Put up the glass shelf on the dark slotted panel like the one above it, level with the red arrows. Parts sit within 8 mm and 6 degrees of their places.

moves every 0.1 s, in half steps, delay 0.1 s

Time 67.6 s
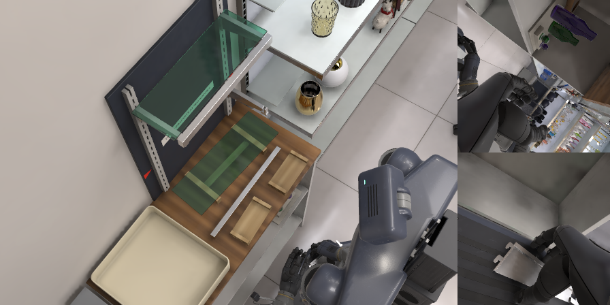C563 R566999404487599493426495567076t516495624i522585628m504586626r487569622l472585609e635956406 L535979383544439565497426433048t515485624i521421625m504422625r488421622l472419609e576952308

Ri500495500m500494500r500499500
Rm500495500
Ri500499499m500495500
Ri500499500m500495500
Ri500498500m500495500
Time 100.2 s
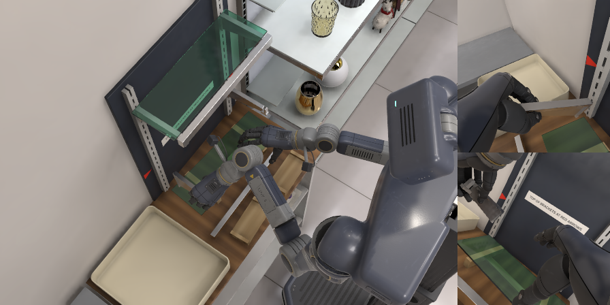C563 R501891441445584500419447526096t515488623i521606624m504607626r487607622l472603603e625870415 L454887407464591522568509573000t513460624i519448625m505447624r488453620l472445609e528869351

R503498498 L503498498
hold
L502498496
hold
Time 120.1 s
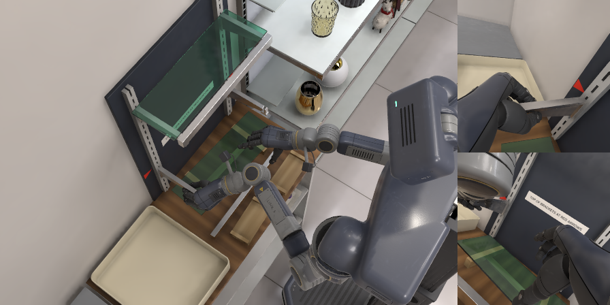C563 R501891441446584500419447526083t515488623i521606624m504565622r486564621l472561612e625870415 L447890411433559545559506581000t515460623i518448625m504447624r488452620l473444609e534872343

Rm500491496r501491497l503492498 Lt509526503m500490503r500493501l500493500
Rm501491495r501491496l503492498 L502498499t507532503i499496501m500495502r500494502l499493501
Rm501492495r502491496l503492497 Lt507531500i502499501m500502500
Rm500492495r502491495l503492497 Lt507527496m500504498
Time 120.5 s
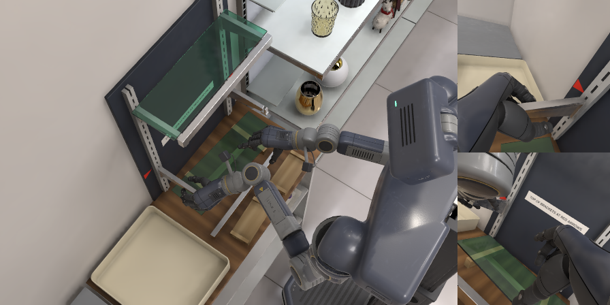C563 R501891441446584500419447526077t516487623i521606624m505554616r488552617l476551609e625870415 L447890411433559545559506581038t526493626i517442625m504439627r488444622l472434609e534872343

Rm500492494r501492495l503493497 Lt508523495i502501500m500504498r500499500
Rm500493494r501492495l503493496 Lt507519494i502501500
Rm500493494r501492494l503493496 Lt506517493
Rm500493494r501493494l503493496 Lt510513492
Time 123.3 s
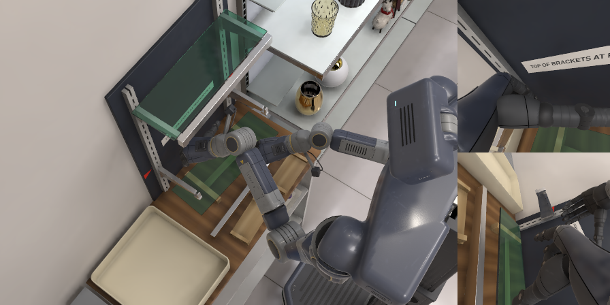C563 R501903440450581530419469451069t516488623i521606624m506537569r492528572l482528577e620872417 L455882440487597519598516485055t605513577i521443625m504443625r488443622l472433610e520864359

R499536496522486493500r499502497l502500496 L524590575493554498500t507497488
R499536496522484493500r500502497l502501496 L522588572495552496500t506498489
R499536496522484493500r500502497 L516582561496544498500t505497492
R501536494522484493500r500502497l502501497 L511576547498534497500t504497491
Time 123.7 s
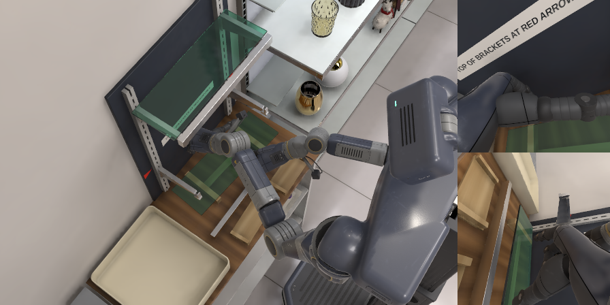C563 R500910440451579537423481439069t516488623i521606624m506537569r491531568l482529573e618872417 L460899454496599516586512451049t613508565i521443625m504443625r488443622l472433610e518862361

R501532494521486494500r499502497l501501497 L509568536498526497500t505498488
R501530494518488494500r499502498l501501497 L505558526500518497500t504499489
R501522494514490495500r499502498l501501497 L503544518502512499500t503498491
R500514497509494498500l501501497 L503528510502508499500t503499488
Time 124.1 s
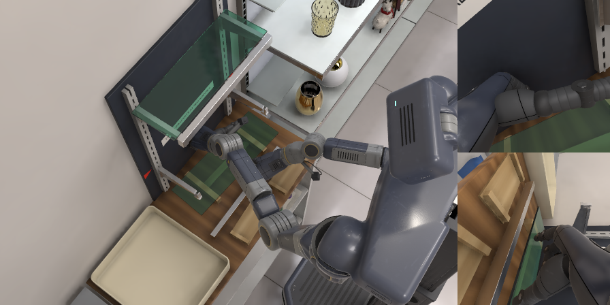C563 R500918439450575544430495429069t516488623i521606624m506537569r491534564l481530569e616872417 L461914462501599514576508435042t619500553i521443625m504443625r488443622l473433610e514857367

R502506499504496499500l501501497 L502512506t503498487
Rl501501497 Ll501500499
Rl501501497 Lt501499496l502499499
Rl501501497 Ll503499500
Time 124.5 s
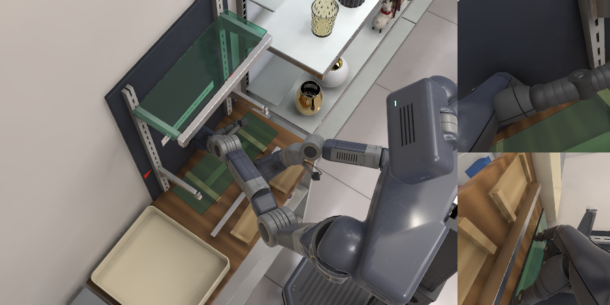C563 R500919439450574544431497427069t516488623i521606624m506537569r491535563l481531566e616872417 L461916463502599515575509434039t622497541i521443625m504443625r488443622l473433609e514857368

Rl501501497 Ll503499500
Rl501502497
R500502500l501502497 L502504496
R495506504 L502512496
R489514508l500502497 L502524496497500500500
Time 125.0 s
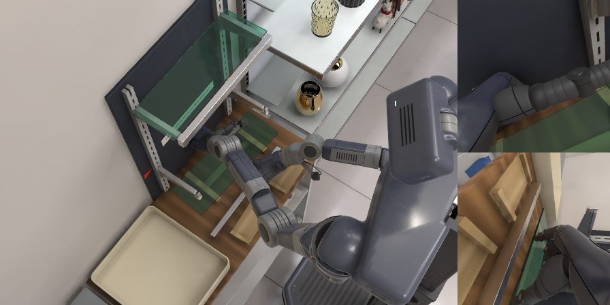C563 R499920440450574544431497427069t516488623i521606624m506537569r491535563l481533562e615872417 L461918463502599515575508434038t622496542i521443625m504443625r488443622l473432609e514857367

R484522512 L502536499
R484526515 L503540498499500498500
R484526515502502499500l501501499 L504536495498500497500
R485522514 L505526494496500495500
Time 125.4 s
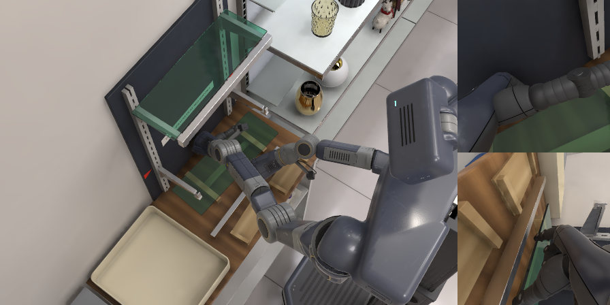C563 R495925443450574545431497428069t516488623i521606624m506537569r491535563l480535559e608873414 L462926462503599513575506434038t622496541i521443625m504443625r488443622l473432609e513854371

R488520511500500500500 L508518491495502494500
R490518510 L510512490495502494500
R489512508 L510508490495500494500
R492506506e476498488 L510504490494500495500
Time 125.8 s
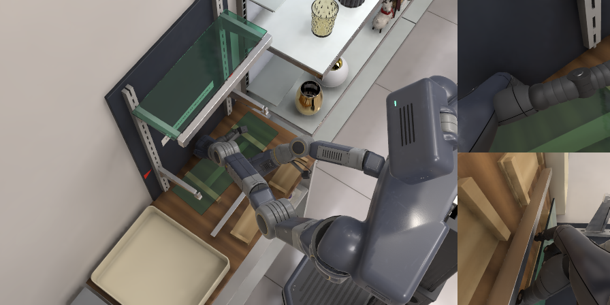C563 R492930445450574545431497428069t516488623i521606624m506537569r491535563l480535559e603873413 L464930461508599509575500433039t622497541i521443626m504443625r488443622l473432609e513853372

R494500505 L510498493494502495500
R497490500t499500500 L510490493i501502499
R503480500 L508480491498500497500i501504498
R505468496 L510470493i500508497
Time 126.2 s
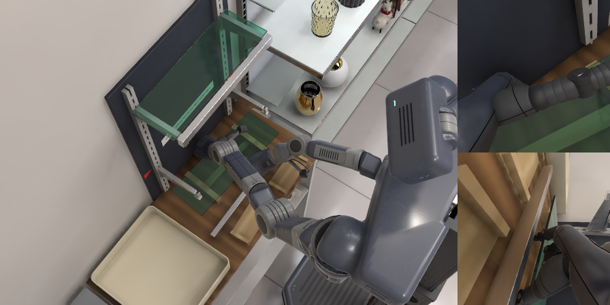C563 R492929446450575545431497428069t518487623i523605624m506537569r491535563l480535559e602873412 L465928459512599505574495433041t622497541i522439626m504443625r488442622l473432609e513854371

R507454492 L512456493i499511497
R510454490t498501500 L514456489
R508462494 L513464490
R503474498 L510478493
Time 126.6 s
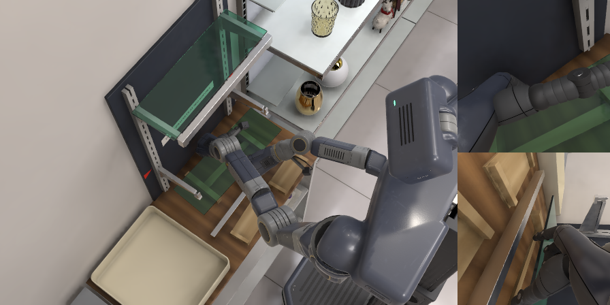C563 R494921445450574545431498427069t517487623i524605625m506537569r491535563l480535559e606873413 L467921458512599505574495433040t622497541i522441626m504443625r488442622l473432609e515857367

R499486498
hold
L503494498
hold
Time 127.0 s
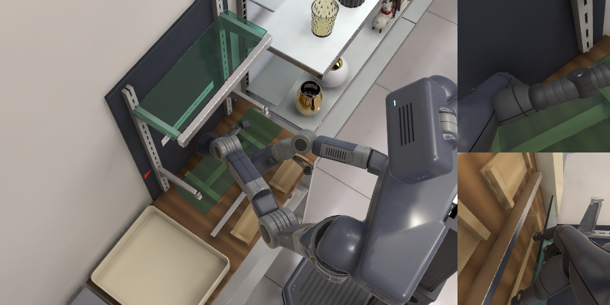C563 R494921444450575545431498427069t517487623i524605625m506537569r491535563l480535559e607873414 L467920458512599505574494433040t622497541i522441626m504443625r488442622l473432609e515857367

hold
R510486493500500503500 L514490489
R521478484498498501500 L524482479500498500500
R537468472498496501500 L539472463498494501500
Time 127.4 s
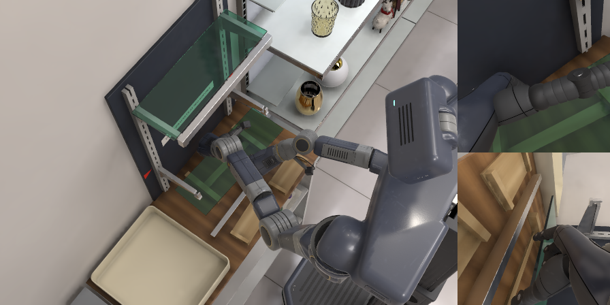C563 R497919443450575544432498427069t517487623i524605625m506537569r491535563l480535559e610873415 L469918456512599505575494434040t622497541i522441626m504443625r488442622l473432609e516860364

R550462460497494502500 L551464451500492503500
R556458455497492502500 L558460444500492503500
R555452453497492502500 L558456444498492501500
R551444454 L554448449
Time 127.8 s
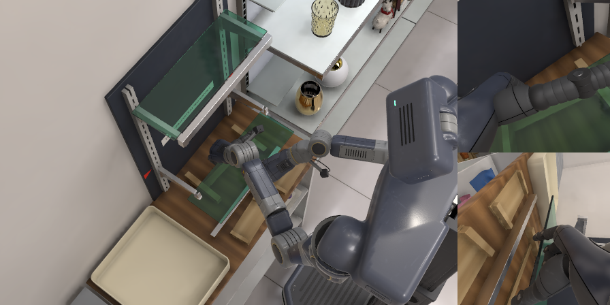C563 R508911433447575540437496423069t517487623i524605625m506537569r491535563l480535559e626870422 L480911444510599505579494439040t622497541i522442626m504443625r488442622l473432609e525867353

R546436458 L552438453500498500500
R540428460500500503500 L546430458
R533422465 L541424464
R517416480 L524418479
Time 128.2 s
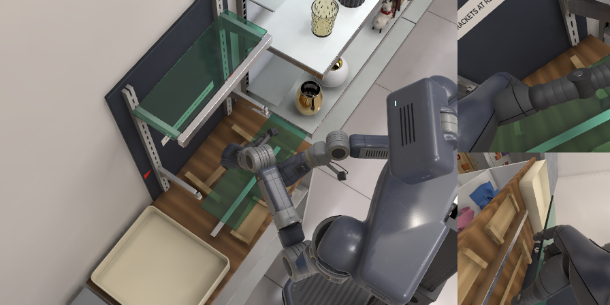C563 R518897425446574539438496422069t517487623i524605625m506537569r491535563l480535559e636866425 L489897436510599505580495440040t622497541i522442626m504443625r488442622l473432609e530870347

R499416498 L504418495
R473428518 L479428516
R453444533 L459444531
R440462543 L446464541
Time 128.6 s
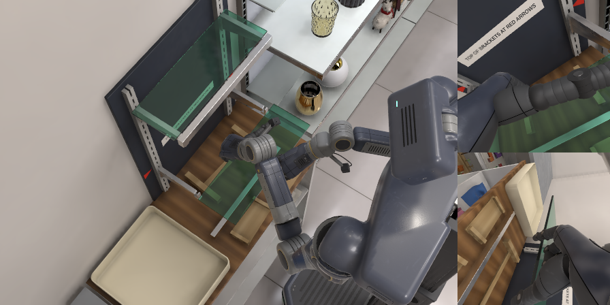C563 R513883428446575539438496422069t518487623i524605625m506537569r491535563l480535559e626870421 L485882439511599504580494440040t622497541i522442626m504443625r488442622l473432609e524866355

R435480547 L440480543
R437492545 L441492542
R438496544 L444498542
R443500541 L449500539
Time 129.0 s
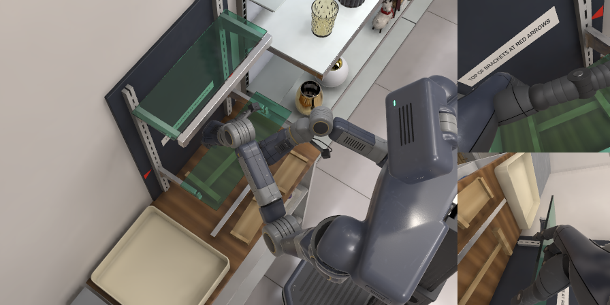C563 R499881438446575539438496422069t518487623i524605625m506537569r491535563l480535559e606873414 L471881449511599504580493440040t622497541i522442626m504443625r488442622l473432609e516859364

R449504539 L454502535
R463508528 L468508524
R478510517500502503500 L482510513502500503500
R492510506501502504500 L493508508
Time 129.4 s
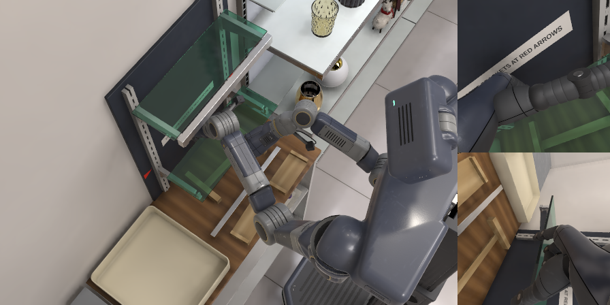C563 R491885444446575539438496422069t518487623i524605625m506537569r491535563l480535559e596872412 L463884455511599504580493440040t622497541i522442626m504443625r488442622l473432609e512855369

R501506502 L498504504504500505500
R509500496 L498498504506500505500
R513492490501500502500 L494492505508498507500
R516486488503500500500 L489480506510498510500
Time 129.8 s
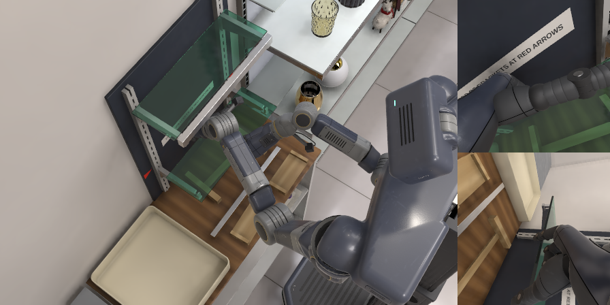C563 R492886443445574540438496422069t517488623i523605624m506537569r491535563l480535559e598873412 L461885456508599507580498440038t622497541i521446625m504443625r488442622l473432609e512855369

R516482488 L491470504513498510500e494502492
R510484493502498499500 L496460498509498508500
R500488500 L497458490505498506500
R489496508 L498468477504500505500
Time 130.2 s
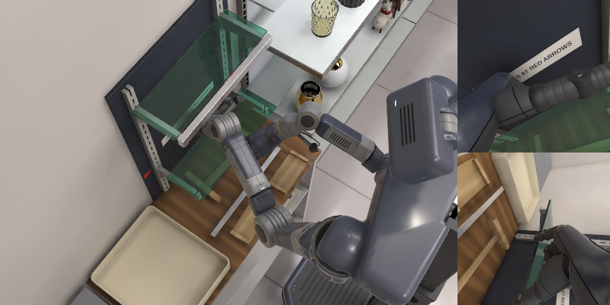C563 R494882442445573540438497421068t516488623i521605624m506537569r491535563l480535559e599872412 L459877456501599513581507442036t622498541i521450623m504443625r488442622l473432609e511855367

R480498513 L498480464
R475500517e459496489 L495488456
R474500519 L494492452
R476500518 L494492449
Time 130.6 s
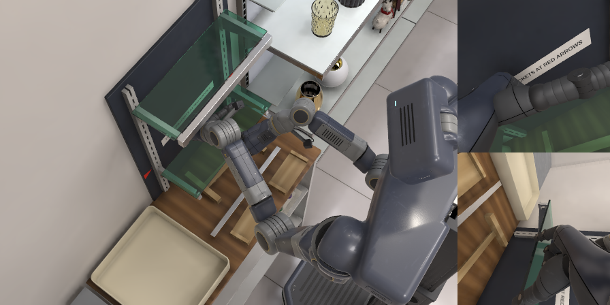C563 R489882446445574540438497421069t516488623i521606624m506537569r491535563l480535559e591872411 L458874448500599514581508441036t622498541i521450623m504443625r488442622l473432609e512859362

R479498516 L496492448499500498500
R492498506 L495494451
R505498496 L496494455
R513498490 L498494464
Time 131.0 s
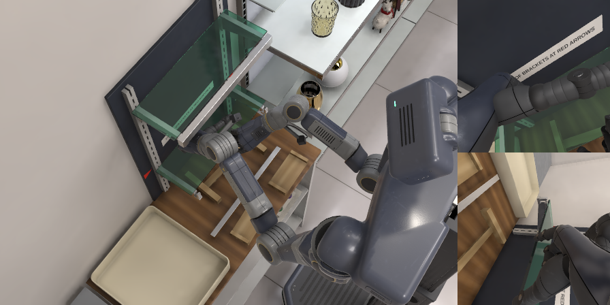C563 R486883448445574540438497421069t515488623i521606624m506537569r491535563l480535559e587871411 L457873437501599514581508441036t622498541i521450623m504443625r488442622l473432609e514862356

R516498488 L499494476
L500498487
hold
hold
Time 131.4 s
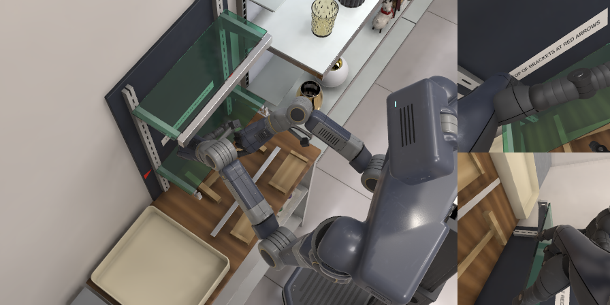C563 R488882446445573540438497421069t515488623i521606624m506537569r491535563l480535559e590871411 L456872434501599514581507441036t622498541i521450623m504443625r488442622l473432609e514863355

hold
hold
R510498497t500514501i500488501m499509537r499507537l500504528 L510496493t487511532i500477502m500484500r500484500l499492500
R518496494500502500500t500518502i500485501m498536557r497539558l494533549 L518494484t463515559
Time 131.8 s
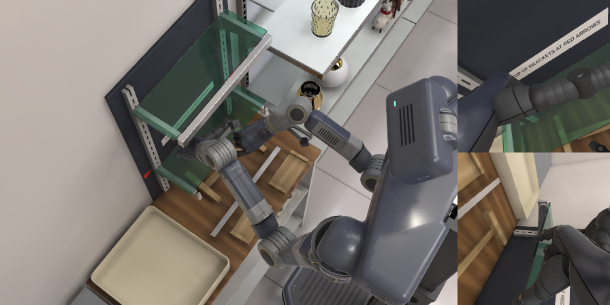C563 R488882446445573540438497421063t515491624i521602625m508536578r491532573l481533566e591872411 L457872433501599514581507441044t620501549i521444624m504439625r488439622l473430609e515863354

R533496490494508499500t500515501i500487500l492543543 L531492471t435510568
R550496490486516498500t500513500i500489500m499528519r498532520 L542488463t413495550
R567498489479526496500t500511500i500488500 L549486455497498500500t430488525
R576498490474534495500t500511500i500488500 L551490451t460486508
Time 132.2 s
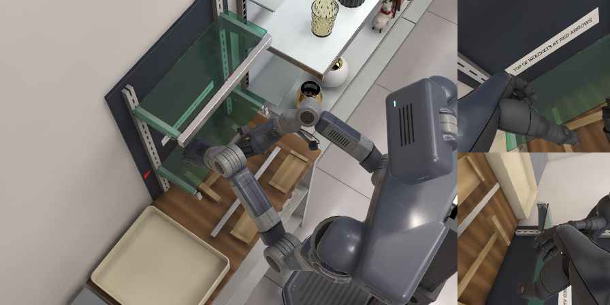C563 R499882444452578539429491430052t515511624i521584625m504573625r487573622l473576609e603873413 L465870425501599513581507442064t529506624i521427625m504427625r488427622l471424609e520867350

R581498491469538496500t500501500i500497500 L548500454498500501500t486487501l501500500
R580502492468540494500t500508499i500497499m500498499 L542512453t497488500
R568510494468540494500t500504500i500497500m500500499 L534530452496500501500t499489500
R555520496470542493500t500508499i500496500m500498500 L525548453t500488500
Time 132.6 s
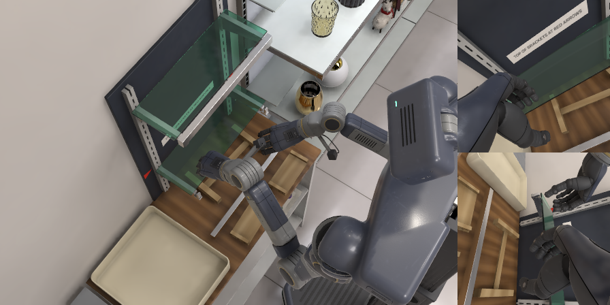C563 R516883443466588532411481458041t515519624i521577625m504572625r487573622l473576609e623871418 L474873415499599512581507442048t515490625i521427625m504427625r488427622l472424609e529871341

R530536500473544491500t501516497i499491499m500496499 L521560454494500499500t500497500i500502500m500501500
R506552505476544491500t500502500i500499500m500500501 L519566453t501489498i500507499m500503499
R490564507477544492500t499495501i500500501m500503500 L519568453496500501500t500498500i500500501m500499500
R483568508478546491500i500502501m500503501 L518566454496502501500t500489499i500502500m500501500
